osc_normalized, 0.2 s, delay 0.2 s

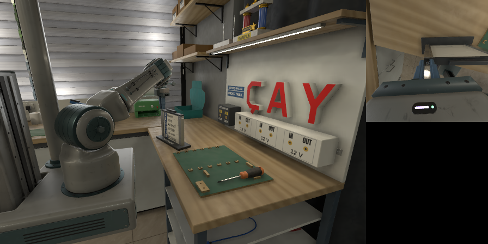R 360 609 1091, 0 -1 -100, 40 -92 1, 14. Base. Camera 193 -513 1285, 25 93 -25, 96 -27 -2

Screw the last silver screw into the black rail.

[0.003, 0.003, 0.001, -0.006, 0.002, -0.646, 1.00, 0.000, 0.000, 0.000]
